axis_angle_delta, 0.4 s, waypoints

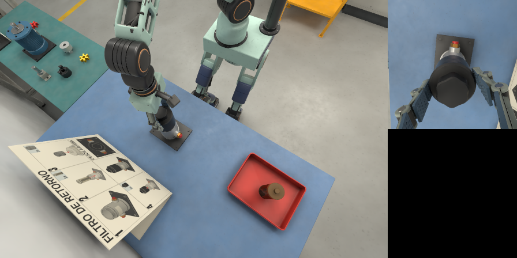R 529 -14 164, 0 -1 -100, 95 31 0, 74. Camera 673 250 721, -26 -24 -93, -52 85 -8

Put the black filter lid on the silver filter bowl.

position: 0.2 0.1 0.0; rotation: 0.00 -0.01 -1.00 42.8; gripper: 6.4
